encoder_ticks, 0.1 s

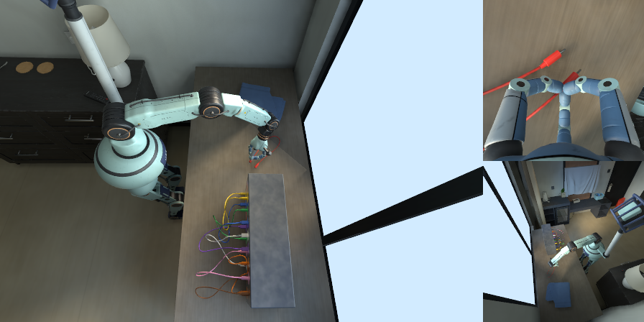R joints 0 73 53 -20 72 -154, 565 -81 31, -35 -32 -88, -91 33 24, 2, tips 0 -9 132, 7 4 128, -8 7 132. Torso joints 315. Base. Camera 324 -648 1208, 13 43 -89, 98 -20 5
2049,2877,2650,1825,2869,300,2,0,-9,132,7,4,128,-8,7,132,315,0,0,2048

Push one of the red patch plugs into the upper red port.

2056,2860,2652,1848,2888,321,0,0,-3,128,4,2,127,0,0,125,315,0,0,2048
